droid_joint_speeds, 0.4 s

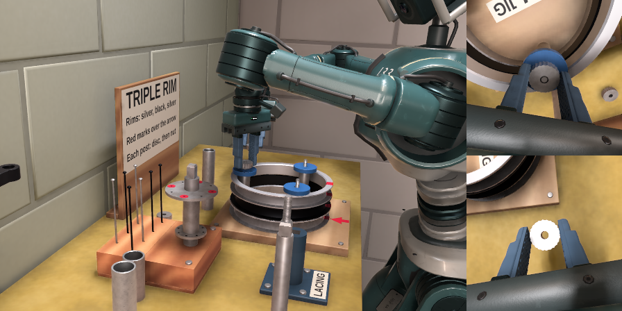R joints 98 61 -102 107 -63 66 -57, 429 -186 129, -5 50 -87, 99 11 0, 34. L joints 105 15 -102 100 -76 81 -135, 403 7 135, -2 2 -100, 59 81 0, 33. Torso joints 447. Base. Camera 176 1013 456, 24 -93 -29, -96 -26 4

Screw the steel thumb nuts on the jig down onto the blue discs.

[0.00, 0.00, 0.00, 0.00, 0.00, 0.00, 0.00, 1.00, 0.00, 0.00, 0.00, 0.00, 0.00, 0.00, 0.03, 0.56, 0.000, 0.000, 0.000, 0.000]
